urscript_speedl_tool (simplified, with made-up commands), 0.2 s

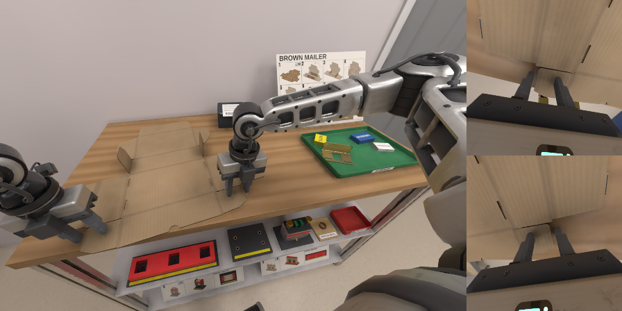R 12 369 294, -9 100 -3, 94 9 33, 41. L -321 369 174, 8 100 4, 94 -9 33, 41. Base. Head -22 40. Camera 1234, 0 64 77, 100 0 0

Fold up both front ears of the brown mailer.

right: speedl(in_tool([-0.004, -0.020, -0.002, 0.00, 0.00, 0.00]), a=5)
right: rq_move(162)
left: speedl(in_tool([0.000, 0.019, -0.002, 0.00, 0.00, 0.00]), a=5)
left: rq_move(161)
set_base([0.000, 0.000, 0.00])
set_head([0.00, 0.00])
